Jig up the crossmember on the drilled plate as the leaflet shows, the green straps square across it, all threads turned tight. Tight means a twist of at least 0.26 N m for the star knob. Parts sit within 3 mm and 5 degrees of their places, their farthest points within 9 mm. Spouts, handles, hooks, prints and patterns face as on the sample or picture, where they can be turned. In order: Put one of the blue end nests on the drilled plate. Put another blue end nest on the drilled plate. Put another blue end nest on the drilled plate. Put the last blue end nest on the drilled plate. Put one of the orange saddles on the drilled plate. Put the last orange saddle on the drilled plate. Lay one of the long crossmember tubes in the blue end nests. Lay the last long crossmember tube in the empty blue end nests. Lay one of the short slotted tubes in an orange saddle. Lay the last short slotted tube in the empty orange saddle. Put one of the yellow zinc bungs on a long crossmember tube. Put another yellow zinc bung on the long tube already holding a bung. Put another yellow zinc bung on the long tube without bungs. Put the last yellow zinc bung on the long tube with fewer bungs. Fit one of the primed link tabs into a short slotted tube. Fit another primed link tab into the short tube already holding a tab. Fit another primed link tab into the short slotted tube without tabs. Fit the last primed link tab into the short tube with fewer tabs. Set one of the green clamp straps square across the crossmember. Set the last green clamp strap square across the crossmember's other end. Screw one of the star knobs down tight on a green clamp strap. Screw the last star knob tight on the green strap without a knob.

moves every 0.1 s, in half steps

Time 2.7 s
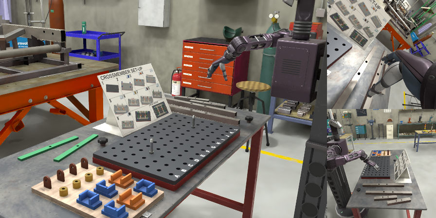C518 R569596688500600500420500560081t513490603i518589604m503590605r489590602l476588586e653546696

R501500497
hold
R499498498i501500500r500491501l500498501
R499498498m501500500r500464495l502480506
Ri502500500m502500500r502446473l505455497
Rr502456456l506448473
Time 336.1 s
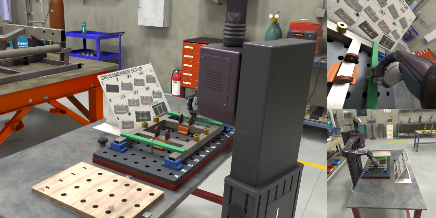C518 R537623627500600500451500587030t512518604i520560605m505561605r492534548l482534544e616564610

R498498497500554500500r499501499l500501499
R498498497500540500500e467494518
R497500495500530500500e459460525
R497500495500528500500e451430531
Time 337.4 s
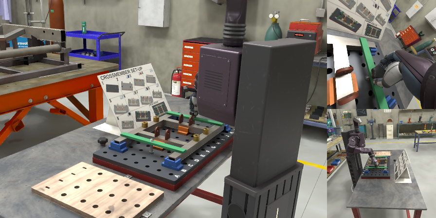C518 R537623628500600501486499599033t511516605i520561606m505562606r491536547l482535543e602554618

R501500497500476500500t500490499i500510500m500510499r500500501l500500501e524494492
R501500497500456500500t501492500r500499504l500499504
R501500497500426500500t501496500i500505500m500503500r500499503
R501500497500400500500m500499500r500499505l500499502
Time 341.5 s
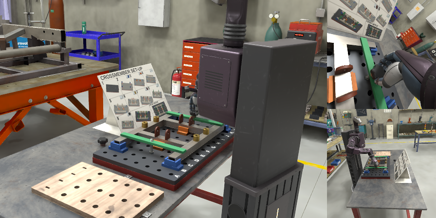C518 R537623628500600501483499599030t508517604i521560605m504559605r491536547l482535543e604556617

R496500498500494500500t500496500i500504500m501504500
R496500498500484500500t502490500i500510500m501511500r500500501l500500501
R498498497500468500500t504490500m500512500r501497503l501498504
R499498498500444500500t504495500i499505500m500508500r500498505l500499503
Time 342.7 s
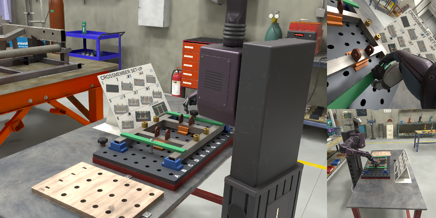C518 R537623627500600500401500513047t513509604i520569605m505569605r492534555l481534549e618552610

R496498498500458500500t500505500i500495500m500495500l501499501
R498498497500474500500
R501498497500486500500t500505500i500495500m500495500
R501500497t500504500i500495500m500495500
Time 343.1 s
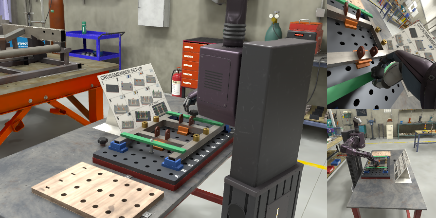C518 R537623627500600501400500492038t513514604i520564605m505565605r492534556l482533550e617552611

R501500497500500500500t500504500i500495500m500495500
Ri500499500m500495500
R499500498500510500500t500499500i500499500m500499500
R501500497500524500500t501511498i499493498m500495498r500500499l500500499
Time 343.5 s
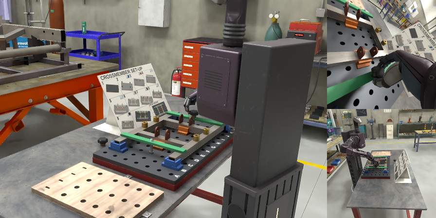C518 R536623627500600500400500494035t513515604i520563606m505562606r492534556l482533550e617552611

R501500497502538499500t502524494i499487497m500489496r500500497l500500498
R501500497502548499500t504533488i498482495m499483493
R499500498500548500500t505531489l501500498
R500500500500544500500t508532488m498481493r500500498l501501498
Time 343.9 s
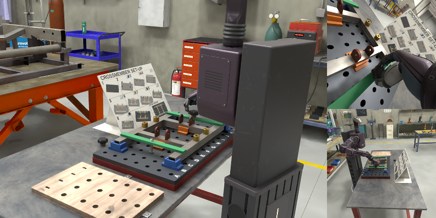C518 R537623627500600501402500522030t507518604i520559605m506563605r492533553l482533548e619552610

R500498500500536500500t511532488m499480493r500500498
R499498498500528500500t512532488i497484495r500500498l500500498
R499498498500520500500
Rt514532488m499484494r500500498l500500498
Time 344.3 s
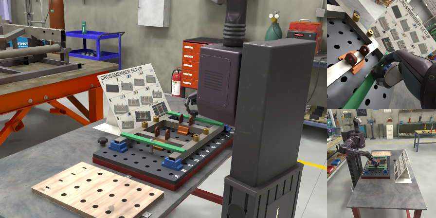C518 R537623627500600501409500540028t505519603i522559605m506560605r492533551l482533546e619553609

hold
R499498498500502500500t516532488i496483495r500500498l500501498
hold
Rt514526491i497486496m500487495r500501499
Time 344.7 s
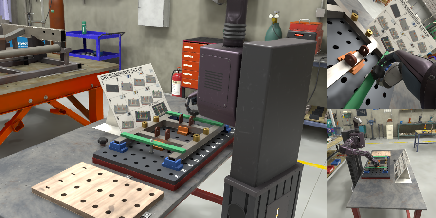C518 R537623627500600501409500541027t506519603i522559605m504559605r492533549l482534543e619553609

R499498498500498500500t506510498i498495499m500495499r500501500l500500501
R499498498500492500500t500499500i500501500m500501500r500500501
R499498498500490500500t500497500i500503500m500503500
R498496497t500500499i500501500m500501500
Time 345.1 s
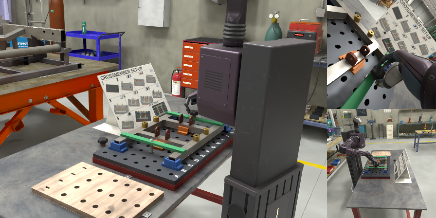C518 R537623628500600500407500537032t505517604i522561605m504561605r492534549l482534544e619553609

R491480494500496500500t500499500i500502500m500502500
R479462489t502491500i500507500m500508500r500500501l500499501
R450454480t505489501i499508500m501511500r500500502l500500502
R419460468t507492501m501506500l500500503
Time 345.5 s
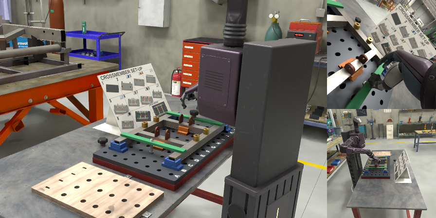C518 R530616625500600500406500535049t508508604i521568605m505570605r492533551l482534546e617552611

R396476461502498499500t505498501i498503500r500500502l500500503
R385490459t503502500i499501500r500500502l500500502
R384498457500498500500e382492538
R384500454500496500500r500500502l500500501e379494529
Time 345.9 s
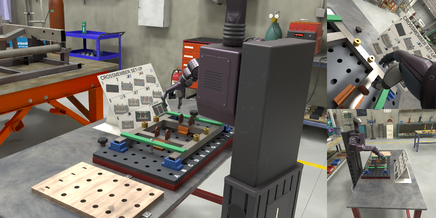C518 R511614618501600501406500534049t512508604i520570605m505570605r492533553l482534548e596550619

R383498455r500500503l501499502e372496518
R385500456e380500509
R385498456501498502500
R385500456
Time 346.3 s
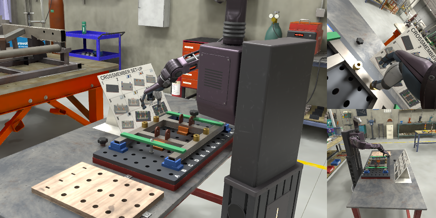C518 R485614609501600501405500532049t512509604i520570605m505570605r492533556l482533550e571549621

R384500454501496502500
R385500456
R387498455e390504463
R388500457500498500500e391502455
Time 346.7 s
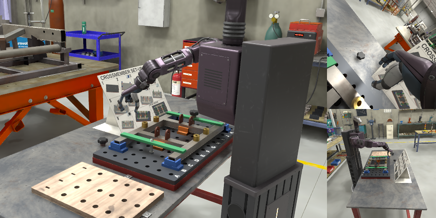C518 R462614600501600501405500531049t512509604i520570605m505570605r492533556l482533550e548551616

R386510458e398512446
R393526461501496502500e406528441
R411552466e421546441
R434578473e439558444
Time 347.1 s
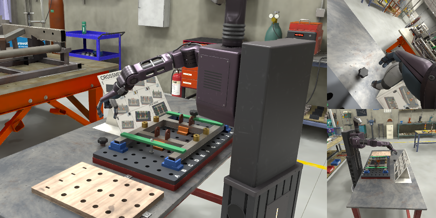C518 R443621593501600500404501529049t512509604i520570605m505570605r492533556l482533550e529556605

R460590485e460564454
R480582494e476556465
R494564499
R500544500
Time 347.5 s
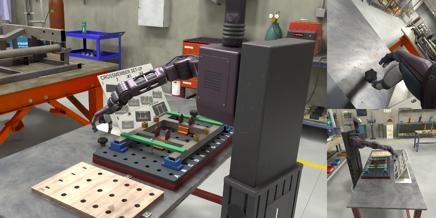C518 R438635592501600501404500529049t512509604i520570605m505570605r492533556l482533550e523567597

R502526499
R500514500
hold
hold
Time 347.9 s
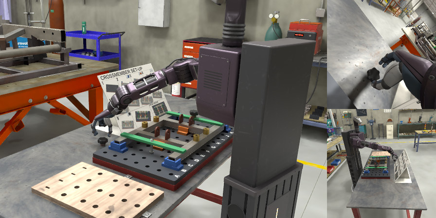C518 R438639592500600501404500529049t512509604i520570605m505570605r492533556l482533550e522570596

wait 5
R503500498
hold
hold
hold
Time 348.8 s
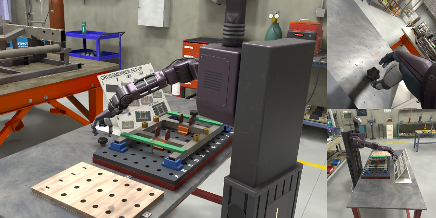C518 R439639592500600501404500529049t512509604i520570605m505570605r492533556l482533550e523570596

R502510496498500501500
R502524496
R502530496
R501524497t500505500i500495500m500495500
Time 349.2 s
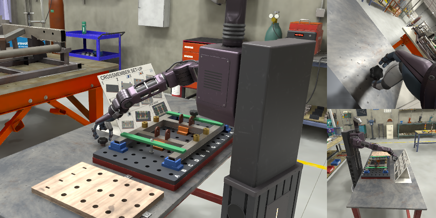C518 R439644592500600500404500529048t512509604i520570605m505570605r492533556l482533550e523572595

R501516497500500500500
Rt500505500i500495500m500495500
R501502497t500504500i500495500m500495500
Rt500504500i500495500m500495500
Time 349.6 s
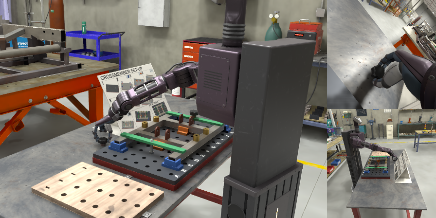C518 R439645592500600500404500529036t512515604i520563605m505563605r492533556l482533550e522574594

Rt500504500i500495500m500495500
Rt500499500i500499500m500495500
Rt501507499i499497499m500497499r500500499
R501498497t501516497i499493499m500494498r500500498l500500498
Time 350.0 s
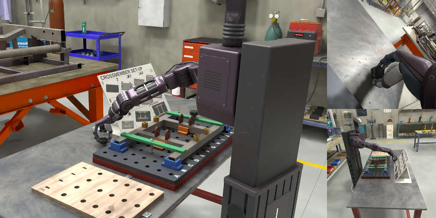C518 R439645592500600500404500529034t512514604i520561605m505560606r492533556l482533550e522574594

R501492497t502524494i499490498m500492497r500500497
R501484497m500491497
R502474499t502523494i499487497m500489496r500500497l501500498
R502472499
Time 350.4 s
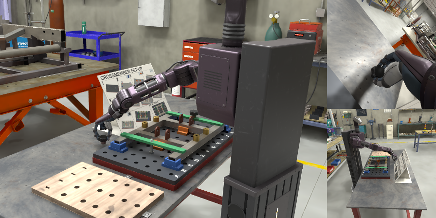C518 R439642592500600500404500529031t513517604i520560605m505561605r492533552l483533547e523572595

R501480497r500500498l501500498
R499490498i498488497r500500498l500500498
hold
Rr500500498l500500498
hold
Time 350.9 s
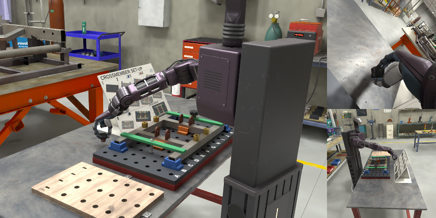C518 R439640592500600500404500529031t513517604i520560605m506560605r492533550l483533545e523571596

R501490497
R501474497e500478507
R503450498r499501499l500501499e502462515
R503428498500498500500e506450520
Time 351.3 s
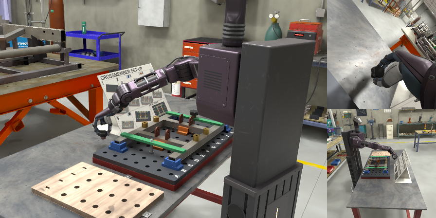C518 R439636592500600500404500529031t513517604i520560605m506560605r492533549l482533544e523567598

R507412496
R513406494499494498500
R526420493499490498500
R540446489500484500500r500501499l500501500
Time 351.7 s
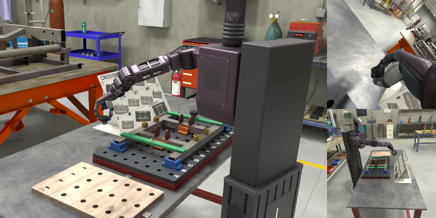C518 R441619591500600500403500525031t513517604i520560605m506560605r491534548l482534543e527556603

R543478490500482500500
R534506490497486499500
R519514493497492499500
R508510495
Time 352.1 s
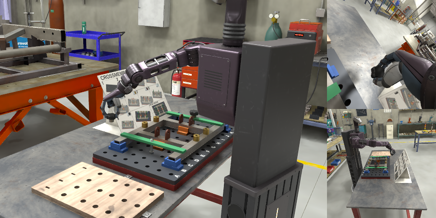C518 R448617589500600499401500516031t513517604i520560605m506560605r492535547l482535543e533555608

hold
hold
hold
B496500500
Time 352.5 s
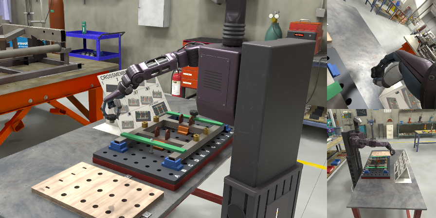C518 R449618589500600499401500516031t513517604i520560605m506560605r492535547l482535543e533555608

B485500500
B470501500
B456502499
B446503499
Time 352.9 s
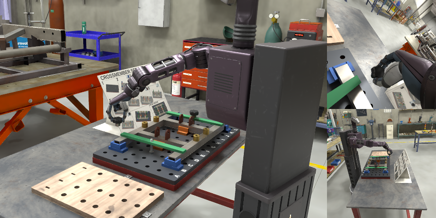C518 R458618579500600498401500516031t513517604i520560605m506560605r492535547l482535543e541555599

B442503499
B445503500
B452502500
B465502500
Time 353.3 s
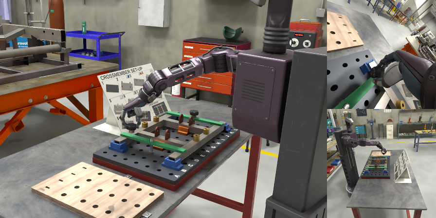C518 R473617561500600499401500516031t513517604i520560605m506560605r492535547l482535543e555555581

B481501499
hold
hold
R495504503
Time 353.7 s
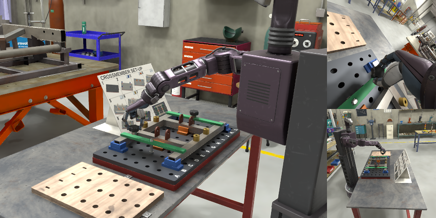C518 R474618560500600498401500516031t513517604i520560605m506560605r492535547l482535543e559556578

hold
R503496493
hold
hold
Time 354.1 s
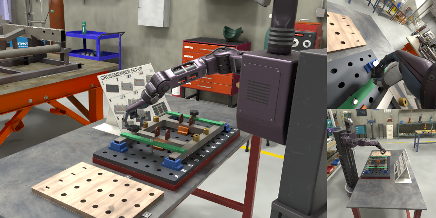C518 R474618560500600499401500516031t513517604i520560605m506560605r492535547l482535543e559556578

hold
R515490493500494500500
R532482487500488500500
R553482483500478500500
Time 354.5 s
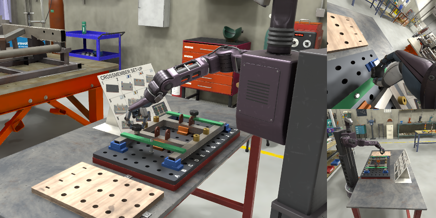C518 R478616558500600499401500511031t513517604i520560605m506560605r492535547l482535543e561554579

R566490480498472501500t501523494i500489497m499489497r500501500l500500499
R566500480498472501500
R557506481497476499500
R536512487499484498500
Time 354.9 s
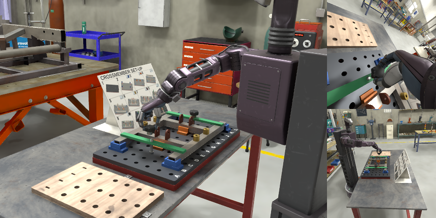C518 R489616556500600498400499495031t512517604i521560605m505561605r492536547l482535542e571554585

R521516492499490498500
R508514495
R502508496
hold
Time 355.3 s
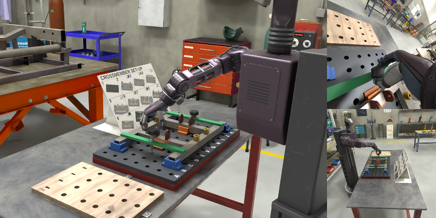C518 R492619555500600497400500490031t512517604i521560605m505561605r492536547l482535542e573555585

hold
R500500496
Rt503523494
R501500497
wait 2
R497504499503504501500
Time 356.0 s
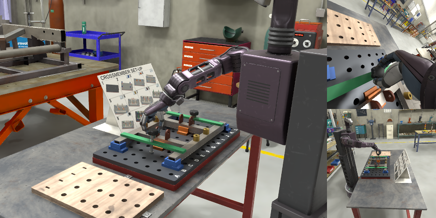C518 R492619555500600497400500490031t512517604i521560605m505560605r492536547l482535542e573555585

R496508500506506501500
R496508498506506501500e493502497
R498508497
R499506498t504523494i498489498
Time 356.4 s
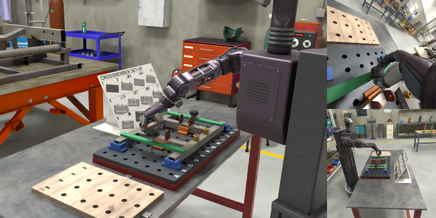C518 R491621555500600500400500494031t512517604i521560605m505560605r492536547l482535542e572556585

R501506497500504500500
R501502497500522500500
R501500497500544500500
R500500496500560500500
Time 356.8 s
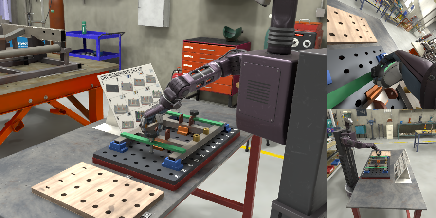C518 R491621555500600500400500508031t513517604i520560606m505561605r492536547l482535542e572558585

R500500496500564500500
R500500496500552500500e478514488
R500498496500534500500
R500498496502518499500
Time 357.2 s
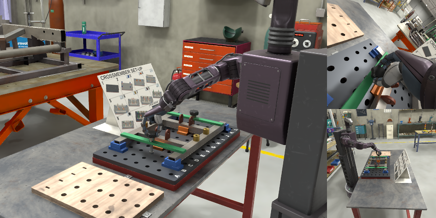C518 R491621555499600499409500542031t513517604i520560606m505561605r492536547l482535542e568562583

hold
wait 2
R500500496t502512498i499494499m500494499
Rt500499500i500499500m500499500
R496500493t500498500i500502500m500502500
